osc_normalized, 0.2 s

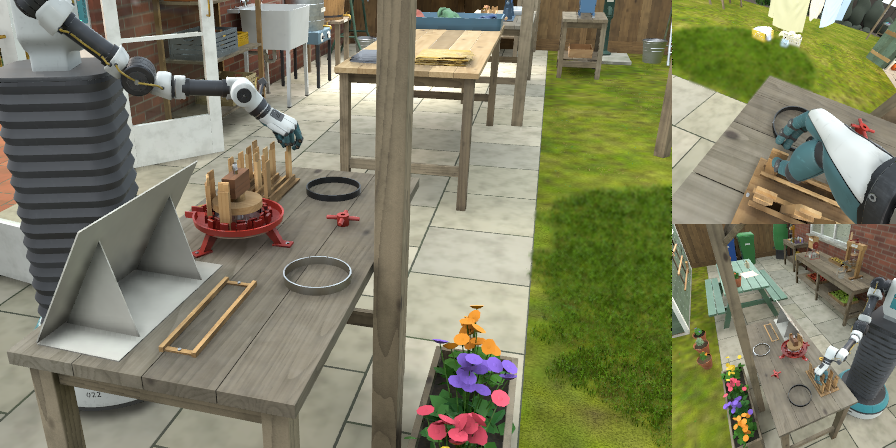R 675 -101 892, 13 36 -93, 94 -35 0, 20, tips 15 29 124, 24 64 125, 7 64 125, -10 40 66, -21 39 59. Base. Camera 705 -2153 1509, 5 92 -40, 100 -6 -1

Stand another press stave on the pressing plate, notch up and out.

[0.001, 0.001, -0.005, 0.000, 0.000, 0.000, 0.58, 0.000, 0.000, 0.000, 0.000, 0.000, 0.000, 0.000, 0.000, 0.000, 0.000, 0.000, 0.000, 0.000, 0.000, 0.000, 0.000, 0.000, 0.000]
